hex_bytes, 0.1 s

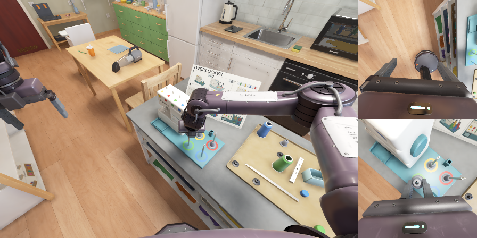R 55 570 421, 0 91 41, 100 0 0, 25. L -421 333 292, 1 100 -4, 92 1 38, 110. Base. Head -6 48. Camera 730, 0 75 66, 100 0 0

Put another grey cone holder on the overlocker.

7F480181A800800800FF5800800800800800800000800800800800800
